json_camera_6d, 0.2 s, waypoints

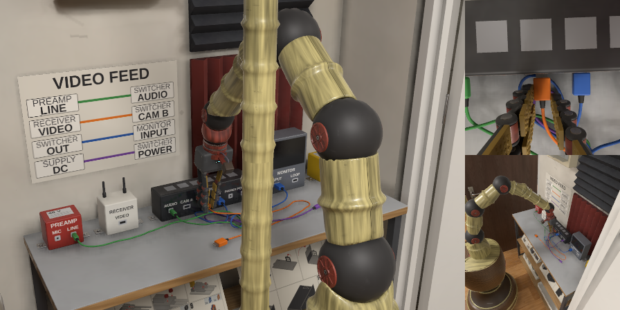R -67 131 1536, -11 85 52, 86 -18 48, 20. Camera 1498, 0 -93 -36
{"arm": {"position": [-0.067, 0.131, 1.536], "rotation": [-0.497, -0.502, 0.707, 0.860, -0.178, 0.478], "gripper": 0.020}}

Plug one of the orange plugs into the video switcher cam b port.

{"arm": {"position": [-0.072, 0.129, 1.544], "rotation": [-0.497, -0.510, 0.702, 0.859, -0.178, 0.479], "gripper": 0.000}}
